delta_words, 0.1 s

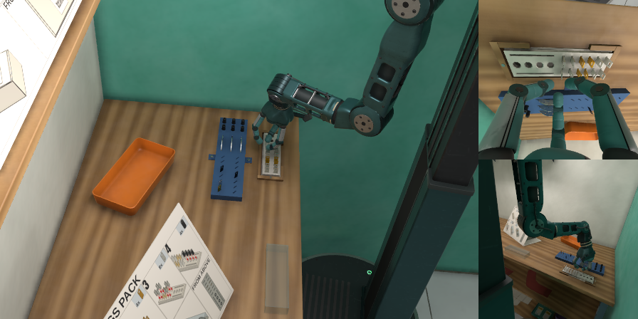R 159 1237 1342, -23 97 -8, -49 -19 -85, 20, tips 0 -17 153, 19 11 153, -14 8 153. Base. Camera 1292, 4 70 71, 100 -6 0

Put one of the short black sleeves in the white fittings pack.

R left 30 up 7 away 36 tipaway 3 ccw 11 tipright 5 close 2t500500500i497498500m499500500 B500500500
